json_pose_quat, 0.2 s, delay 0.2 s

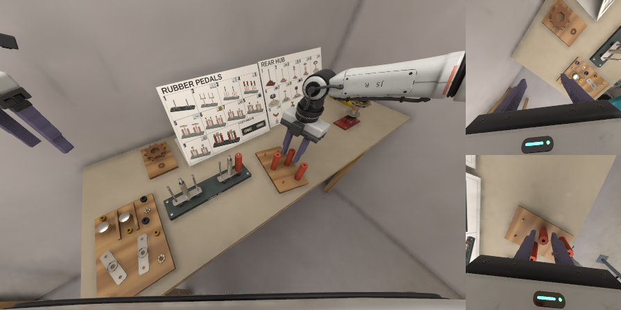R 529 -221 68, 0 0 -100, -77 -64 0, 42. L 434 453 228, 0 0 -100, -22 -97 0, 92. Base. Head -1 48. Camera 149 -1 497, 67 -1 -75, -2 -100 0
{"right": {"position": [0.529, -0.221, 0.068], "rotation": [0.000, 0.904, -0.427, -0.002], "gripper": 0.042}, "left": {"position": [0.434, 0.453, 0.228], "rotation": [0.002, -0.994, 0.113, -0.001], "gripper": 0.092}, "base": [0.000, 0.000, 0.000], "head": [-0.016, 0.842]}

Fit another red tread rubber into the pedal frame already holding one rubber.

{"right": {"rotation": [0.000, 0.904, -0.427, -0.001], "gripper": 0.002}, "left": {"position": [0.433, 0.453, 0.228]}}
